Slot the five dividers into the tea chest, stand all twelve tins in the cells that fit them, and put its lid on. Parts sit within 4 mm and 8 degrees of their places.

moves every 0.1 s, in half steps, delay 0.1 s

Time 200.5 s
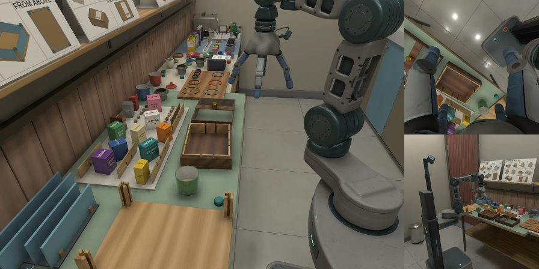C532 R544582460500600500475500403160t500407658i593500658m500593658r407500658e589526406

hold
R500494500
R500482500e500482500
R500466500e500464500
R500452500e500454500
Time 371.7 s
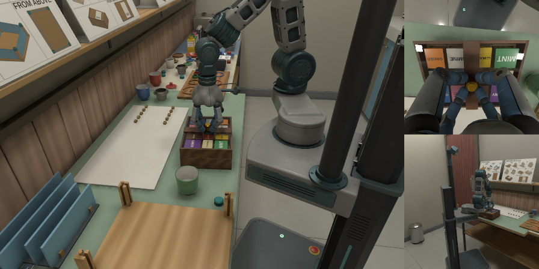C532 R501622459499600499424499435027t500477656i524500657m500523657r477500657e555509468

R487434469t500482501
R478430450i512500500
R471436432500500500500t500496500i505500500
R467446419
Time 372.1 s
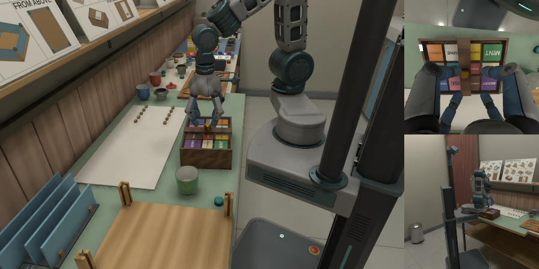C532 R498607451499600499424499435067t500457657i543500657m500543658r457500658e559507468

R464456413
R462464411
R464468411
R467472416
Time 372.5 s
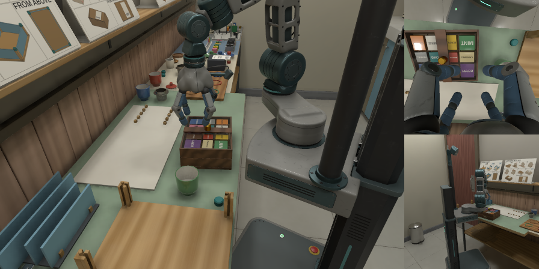C532 R491599435499600499424499435069t500456657i544500657m500544658r456500658e552507465

R471480430
R478488448
R488496472
hold
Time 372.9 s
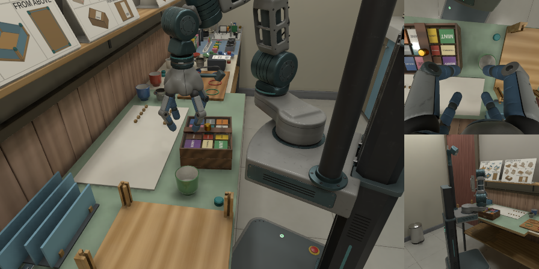C532 R485594419499600499424499435069t500456657i544500658m500544658r456500658e542508458

R500500500
hold
hold
hold
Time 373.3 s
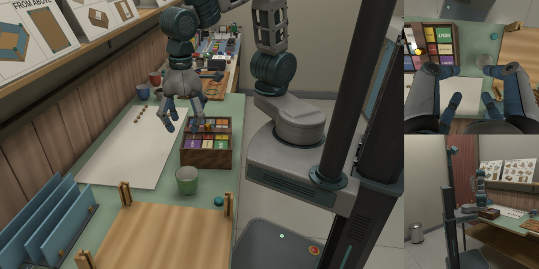C532 R485594418499600499424499435069t500456657i544500658m500544658r456500658e542508458

hold
hold
hold
hold
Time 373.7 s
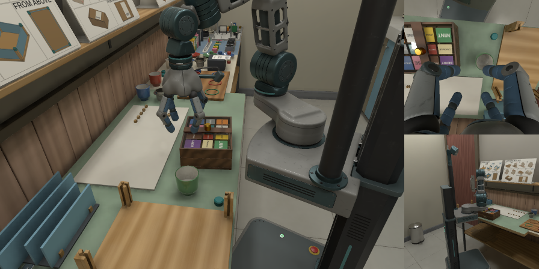C532 R485594418499600499424499435069t500456657i544500658m500544658r456500658e542508459

hold
hold
hold
hold
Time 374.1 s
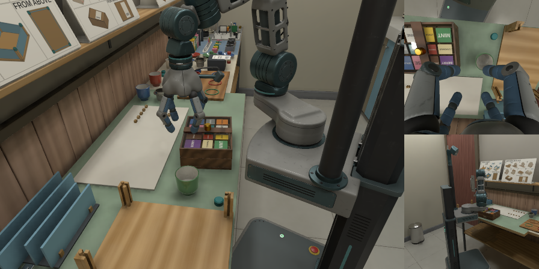C532 R485594418499600499424499435069t500456657i544500658m500544658r456500658e542508459

done
